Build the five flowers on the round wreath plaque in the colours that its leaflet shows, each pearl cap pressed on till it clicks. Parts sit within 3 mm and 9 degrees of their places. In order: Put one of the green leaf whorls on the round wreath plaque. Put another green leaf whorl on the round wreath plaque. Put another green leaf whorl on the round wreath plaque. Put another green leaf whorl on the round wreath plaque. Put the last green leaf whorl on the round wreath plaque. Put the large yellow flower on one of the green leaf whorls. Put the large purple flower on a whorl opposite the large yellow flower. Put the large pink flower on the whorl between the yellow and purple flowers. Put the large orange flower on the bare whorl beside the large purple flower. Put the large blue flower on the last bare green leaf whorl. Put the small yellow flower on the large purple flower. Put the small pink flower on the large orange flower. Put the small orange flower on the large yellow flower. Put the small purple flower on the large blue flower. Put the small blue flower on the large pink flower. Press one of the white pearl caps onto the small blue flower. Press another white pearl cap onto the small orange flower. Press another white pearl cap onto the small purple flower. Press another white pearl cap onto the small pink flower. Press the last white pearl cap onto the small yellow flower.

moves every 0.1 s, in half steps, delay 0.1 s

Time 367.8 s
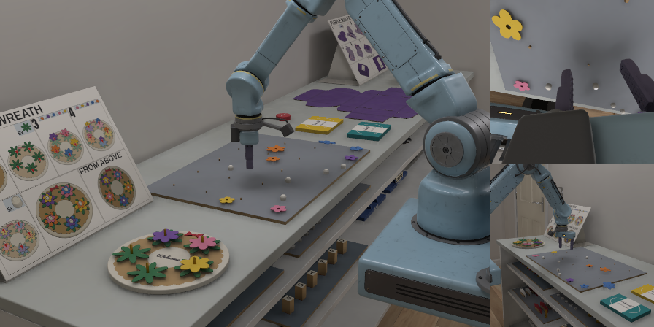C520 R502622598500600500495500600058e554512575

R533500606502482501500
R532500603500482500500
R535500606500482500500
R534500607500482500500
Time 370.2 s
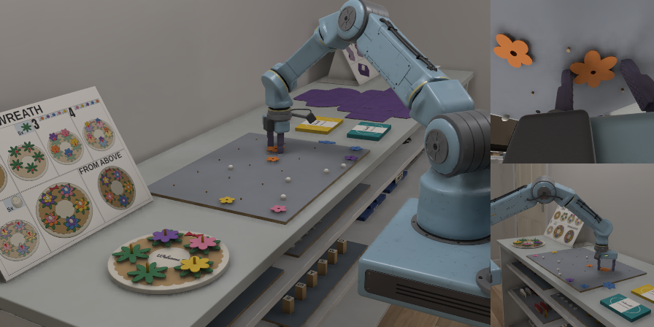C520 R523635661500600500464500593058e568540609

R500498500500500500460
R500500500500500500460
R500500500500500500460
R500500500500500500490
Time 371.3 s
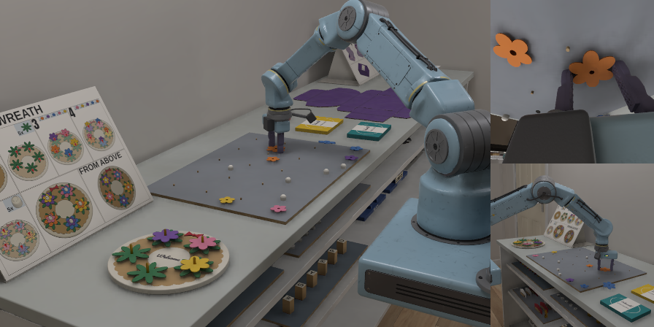C520 R523635661500600500464500593049e568540609

R497466497
R491442482500502500500e508462481
R481432464500504500500e504450470
R466444437500506500500e491446460
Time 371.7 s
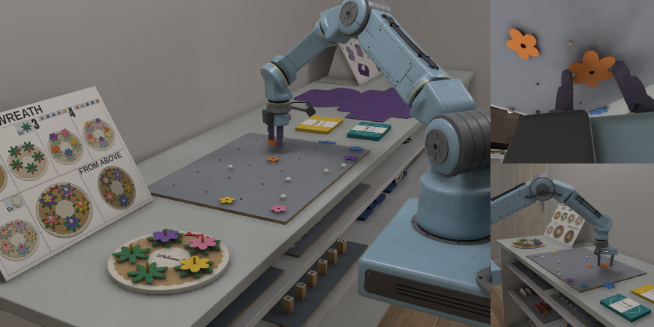C520 R522628659500600500464500593049e569536607

R454468414500510500500
R450488406500512500500
R449496404500512500500
R449500404498512499500
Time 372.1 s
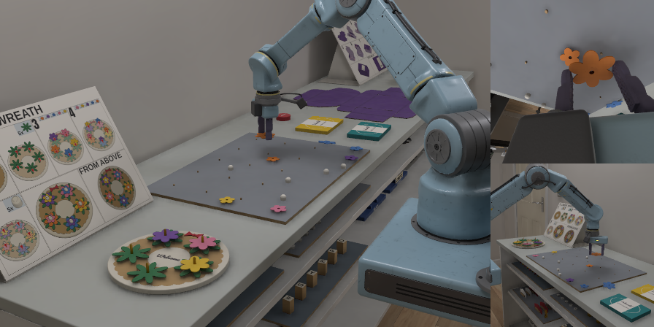C520 R513620643500600500471500596049e565525598

R449500404498514499500
R449500404500514500500
R450500403500514500500
R449500404500516500500
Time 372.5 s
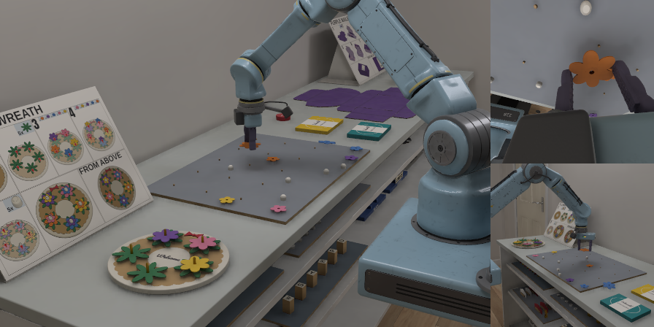C520 R502620622500600500481500598049e557520588

R449500404500516500500
R449500404500516500500
R450500403500516500500
R450500403500516500500
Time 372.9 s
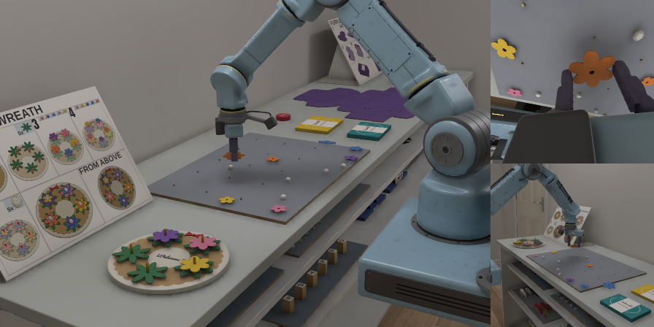C520 R490620601500600500493500600049e548517577

R449498404498516499500
R449498404498516499500
R449500404500516500500
R449500404499516502500e465508451
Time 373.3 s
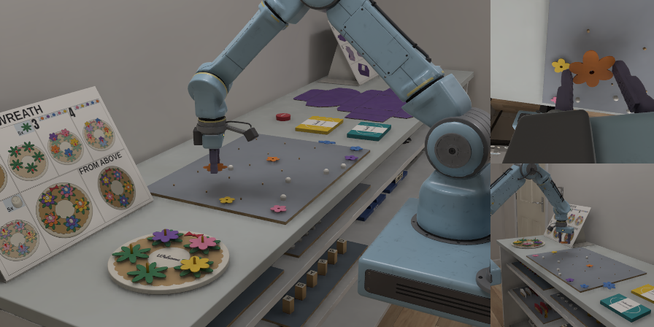C520 R479620580500600500505500600049e539516565

R449500404499516502500e467510452
R449500404500516500500e465512448
R448502402500516500500
R449502404500514500500
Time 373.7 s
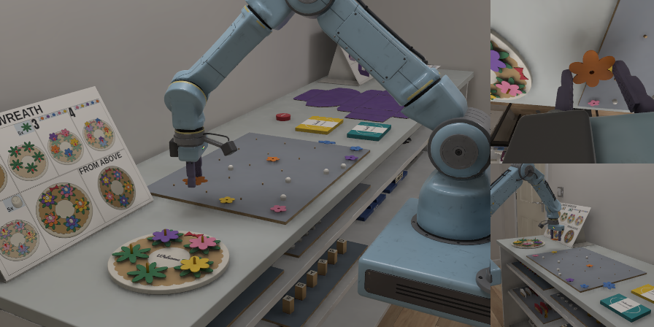C520 R468620560500600500518500598049e532518554

R449500404500514500500
R450500406500514500500
R450500403500514500500
R450500403500514500500
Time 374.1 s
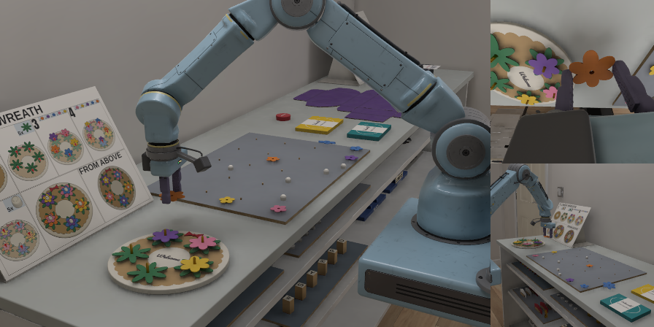C520 R457620539500600500528500596049e524523541

R447500403500512500500
R449500404500510500500
R452500410499510502500
R463500429499508502500
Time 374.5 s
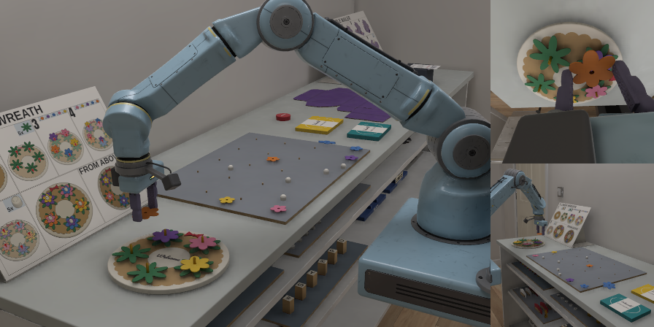C520 R445620518500600500537500593049e517530527

R473500450
R485500475500502500500
hold
hold
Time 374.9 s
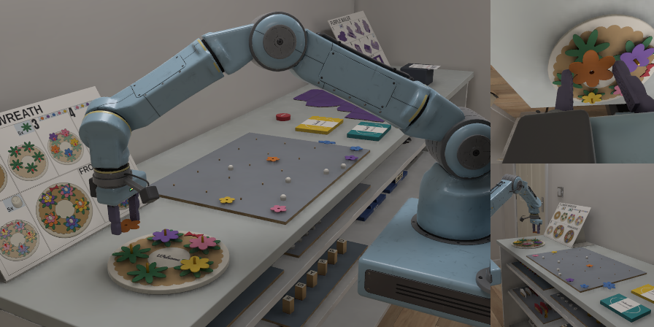C520 R439620506500600500541500591049e513537520

R502500501
R503502500
R507514498
R509526495
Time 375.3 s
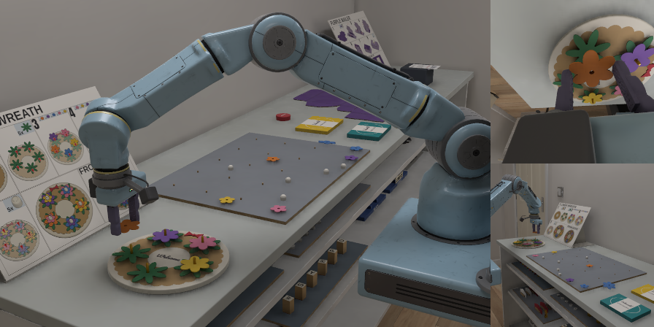C520 R439620506499600500541500591049e513537520

R509532495
R505530497
R503524500
R500518500
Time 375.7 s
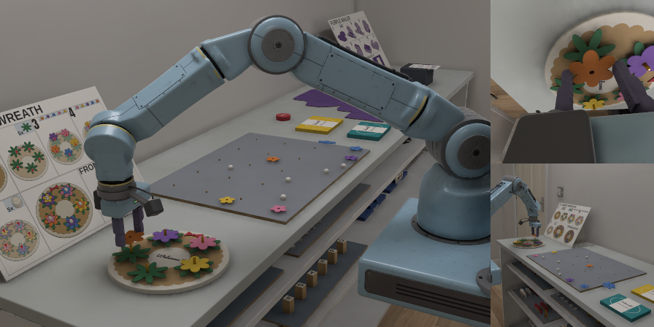C520 R441626505499600500541500591049e512538519

R500518500
R500520500
R500520500
R500516500
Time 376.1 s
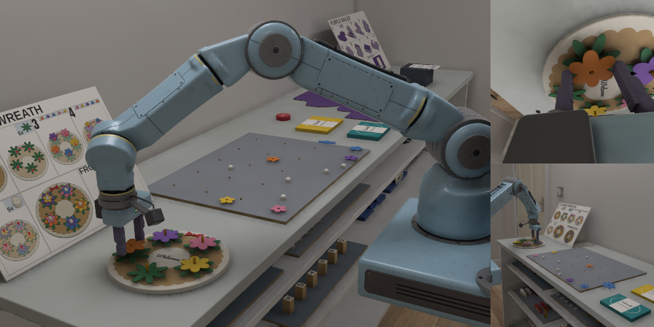C520 R441630505500600500541500591049e511540519

R500510500
hold
hold
R498500499500500500510
